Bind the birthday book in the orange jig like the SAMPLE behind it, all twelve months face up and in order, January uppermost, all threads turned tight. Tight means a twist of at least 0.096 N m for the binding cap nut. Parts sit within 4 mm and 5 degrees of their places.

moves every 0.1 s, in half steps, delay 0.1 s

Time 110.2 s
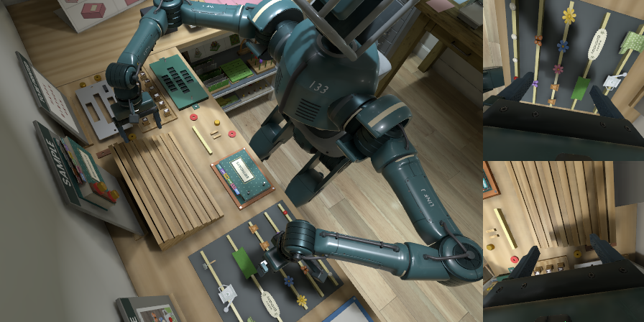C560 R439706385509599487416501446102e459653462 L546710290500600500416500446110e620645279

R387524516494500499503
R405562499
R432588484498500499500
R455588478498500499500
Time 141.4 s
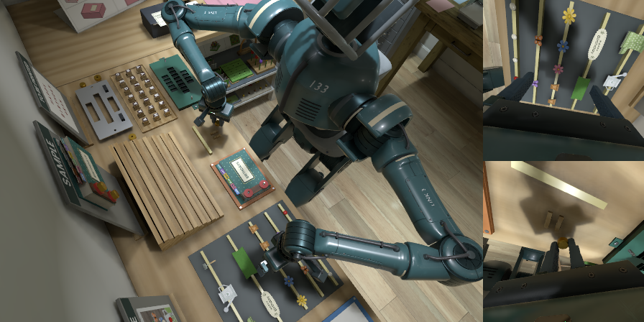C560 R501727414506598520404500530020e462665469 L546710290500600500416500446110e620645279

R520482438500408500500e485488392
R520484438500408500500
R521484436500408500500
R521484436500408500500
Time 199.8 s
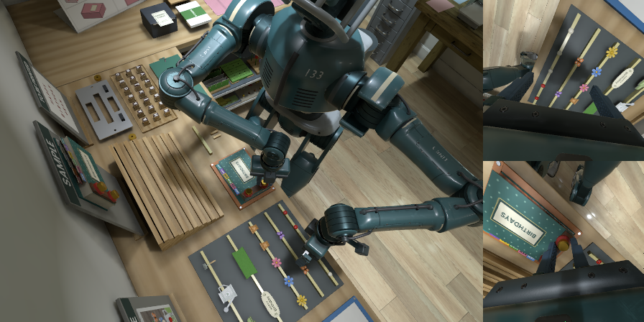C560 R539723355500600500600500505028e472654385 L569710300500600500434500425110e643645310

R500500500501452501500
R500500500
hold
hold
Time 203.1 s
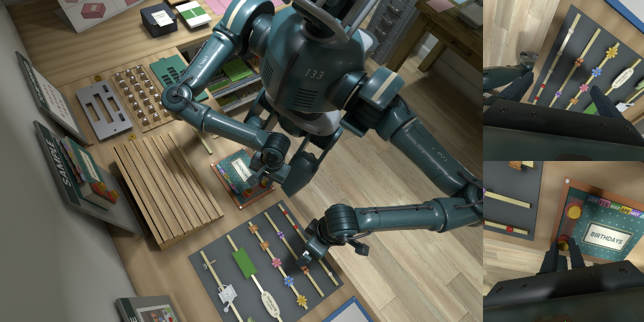C560 R539723354500600500417500555021e473671388 L569710300500600500434500425110e643645310

R499500501500608500500
R499500501500596500500
R499500501500578500510
R499500501500546500507
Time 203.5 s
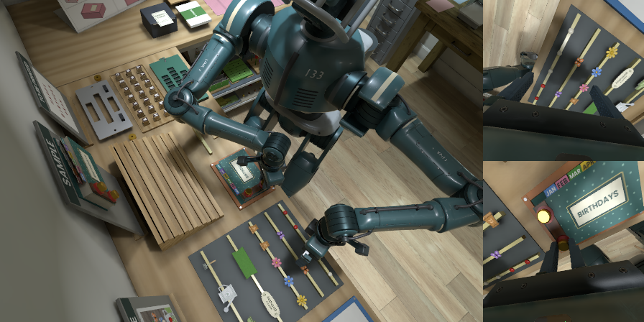C560 R539723354500600500480500598021e474676390 L569710300500600500434500425110e643645310

R500500500
R501500499500502500500
R501500499500494500500
R500500500500468500500
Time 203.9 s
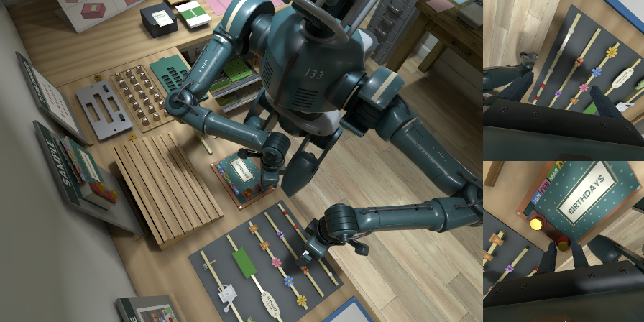C560 R539723354500600500501500600028e474678390 L569710300500600500434500425110e643645310

R500500500500436500500
R500500500500412500500
R500500500500396500500
R500500500500390500500
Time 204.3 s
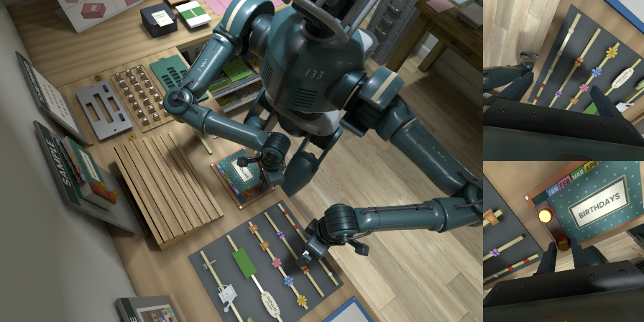C560 R539724354500600500460500592028e474675389 L569710300500600500434500425110e643645310

R500500500500390500500
R500500500500390500500
R500500500499390501500
R500500500499390501500
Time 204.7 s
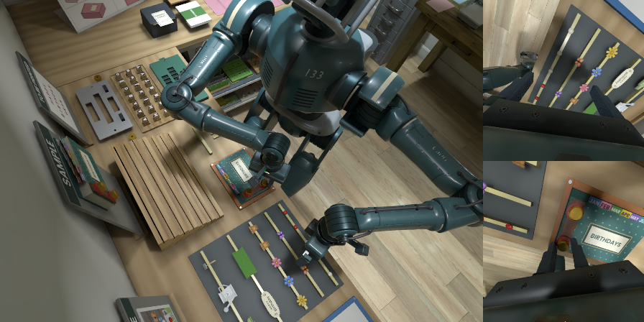C560 R539724354500600500405500532028e472669388 L569710300500600500434500425110e643645310

R500498500500390500500
R500500500500390500500
R501500499500388500500
R500500500500390500500
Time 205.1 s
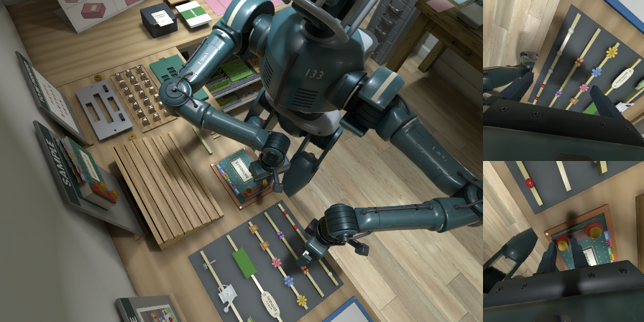C560 R539723354500600500412500452028e472664387 L569710300500600500434500425110e643645310

R500500500500390500500
R500500500499390501500
R501500501499390501500
R500500500500390500500
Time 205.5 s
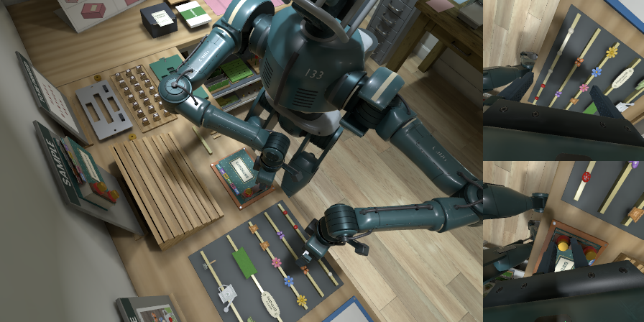C560 R539724354500600500476500403028e472660386 L569710300500600500434500425110e643645310

R500500500500390500500
R500500500500390503500
R500500500500388503500
R499500499500390500500
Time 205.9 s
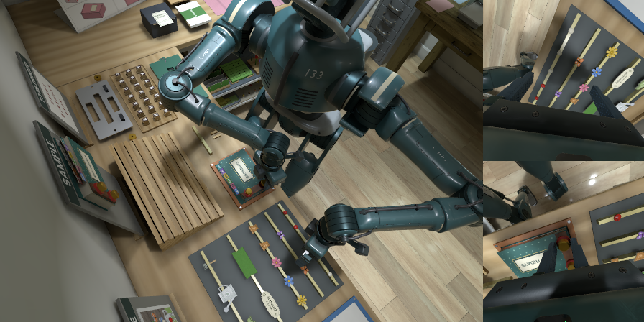C560 R539724355500600500556500417028e472657385 L569710300500600500434500425110e643645310

R500500500500390500500
R500500500500390500500
R500500500500392500500
R500500500499404501500
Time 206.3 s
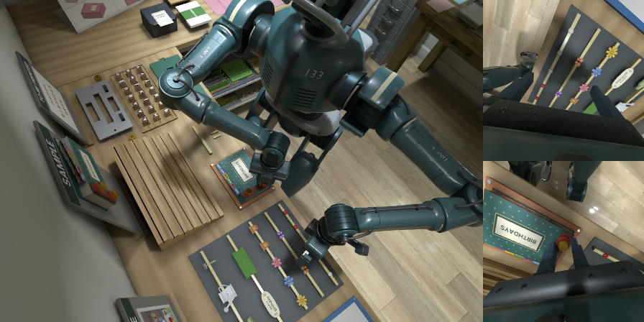C560 R539724355500600500599500485028e472654385 L569710300500600500434500425110e643645310

R500500500499422501500
R500500500501454501500
R500500500501484501500
hold
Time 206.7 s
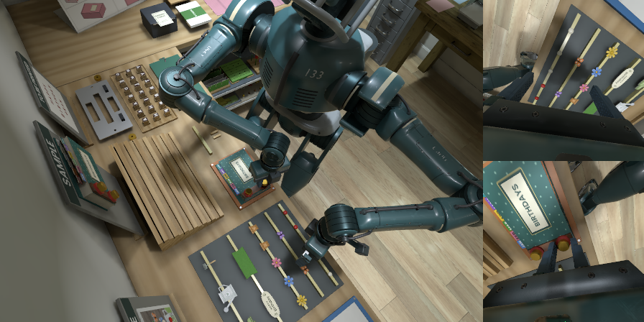C560 R539724355500600500591500540028e473652384 L569710300500600500434500425110e643645310

hold
hold
R500500500500500500490
hold
hold
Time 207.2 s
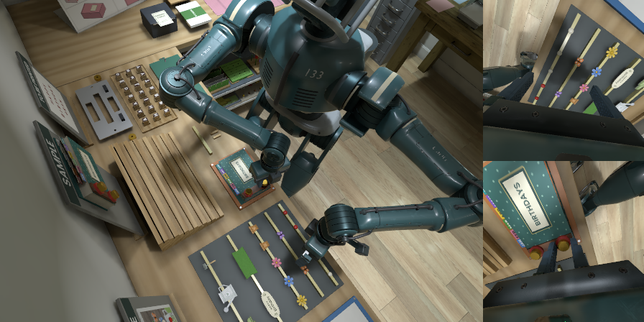C560 R539724355500600500591500542024e473652384 L569710300500600500434500425110e643645310

hold
R500500500500506500500
R500500500499532499495
R500500500499564499500
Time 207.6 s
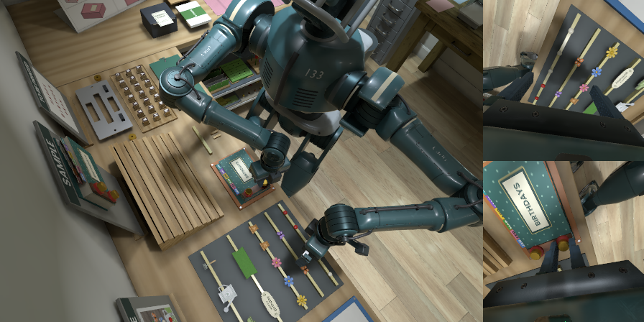C560 R539724355500600500592500540021e473652384 L569710300500600500434500425110e643645310

R500500500501590499500
R500500500501602499500
R500500500501608499500
R500500500499608499500e496516504
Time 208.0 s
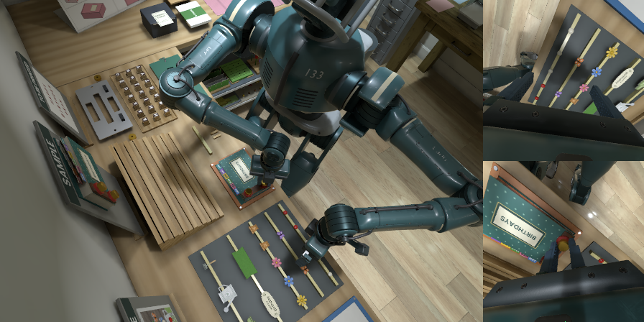C560 R539724355500600500598500480021e473654384 L569710300500600500434500425110e643645310

R500500500499610499500
R500500500500610497500
R500500500500612497500
R500500500500612500500
